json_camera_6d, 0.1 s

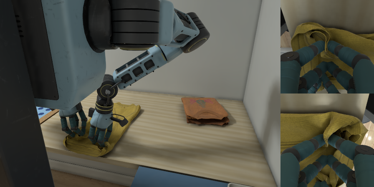R -149 176 747, -19 90 40, -30 33 -89, 0, tips 19 -7 132, 19 7 131, -19 4 132, -19 -5 132. L -239 147 780, 21 94 28, 30 -33 89, 0, tips 19 6 132, 19 -9 133, -19 -4 132, -19 5 131. Base. Camera 465, -2 -93 -38
{"right": {"position": [-0.149, 0.176, 0.747], "rotation": [0.936, 0.288, -0.205, -0.298, 0.332, -0.895], "gripper": 0.000, "thumb": [0.019, -0.007, 0.132], "index": [0.019, 0.007, 0.131], "middle": [-0.019, 0.004, 0.132], "ring": [-0.019, -0.005, 0.132]}, "left": {"position": [-0.239, 0.147, 0.780], "rotation": [-0.930, 0.102, 0.353, 0.302, -0.333, 0.893], "gripper": 0.000, "thumb": [0.019, 0.006, 0.132], "index": [0.019, -0.009, 0.133], "middle": [-0.019, -0.004, 0.132], "ring": [-0.019, 0.005, 0.131]}, "base": [0.000, 0.000, 0.000]}

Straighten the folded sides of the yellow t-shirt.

{"right": {"position": [-0.149, 0.172, 0.746], "rotation": [0.932, 0.297, -0.209, -0.306, 0.335, -0.891], "gripper": 0.000, "thumb": [0.019, 0.024, 0.110], "index": [0.019, -0.035, 0.096], "middle": [-0.019, -0.039, 0.093], "ring": [-0.019, 0.036, 0.096]}, "left": {"position": [-0.239, 0.145, 0.779], "rotation": [-0.930, 0.101, 0.352, 0.302, -0.333, 0.893], "gripper": 0.000, "thumb": [0.019, -0.028, 0.109], "index": [0.019, 0.036, 0.094], "middle": [-0.019, 0.038, 0.093], "ring": [-0.019, -0.036, 0.095]}, "base": [0.000, 0.000, 0.000]}
